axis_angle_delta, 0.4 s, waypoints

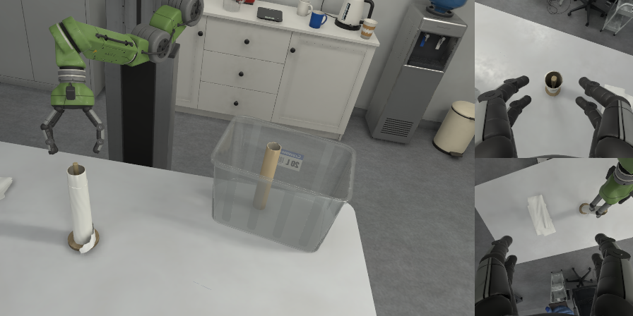R 655 -179 533, 0 0 -100, 24 97 0, 126, tips 18 -74 147, 18 74 147, -18 74 147, -18 -74 147. L 646 47 294, 52 18 -84, 33 -94 1, 78, tips 19 47 147, 18 -47 147, -18 -47 147, -18 47 147. Camera 1392 401 908, -80 3 -60, -8 98 15

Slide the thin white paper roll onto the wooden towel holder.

right position: -0.1 0.1 0.0; rotation: 0.20 0.18 0.96 0.6; index: 0.0 0.0 0.0; middle: 0.0 0.0 0.0
left position: -5.4 -1.9 6.6; rotation: 0.67 0.71 -0.21 0.6; gripper: 8.0; thumb: 0.0 0.1 0.0; index: 0.0 0.0 0.0; middle: 0.0 -0.1 0.0; ring: 0.0 0.1 0.0
